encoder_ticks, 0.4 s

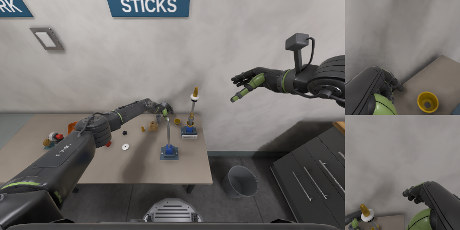R joints 93 80 -76 129 -108 56 -88, 461 -222 404, 23 63 -74, 94 -34 0, 96, tips 15 -12 123, 21 106 124, 4 106 125, -13 107 122, -28 104 102. L joints 65 10 -91 37 112 -29 -6, 636 12 45, -16 -43 -89, -94 34 0, 37, tips 15 -11 125, 15 -83 125, 6 -44 74, -10 -40 66, -21 -39 60. Torso joints 467. Base. Head 0 49. Camera 102 -2 673, 66 0 -75, 0 -100 0
3105,2954,1178,3520,823,2682,1044,96,15,-12,123,21,106,124,4,106,125,-13,107,122,-28,104,102,2787,2165,1011,2466,3328,1722,1981,37,15,-11,125,15,-83,125,6,-44,74,-10,-40,66,-21,-39,60,467,0,0,2048,2048,2603

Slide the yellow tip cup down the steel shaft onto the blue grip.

3105,2954,1178,3520,823,2682,1043,96,15,-12,123,21,106,124,4,106,125,-13,107,122,-28,104,102,2782,2156,1009,2461,3323,1728,1985,37,15,-11,125,15,-83,125,6,-44,75,-10,-40,65,-21,-39,60,467,0,0,2048,2049,2602
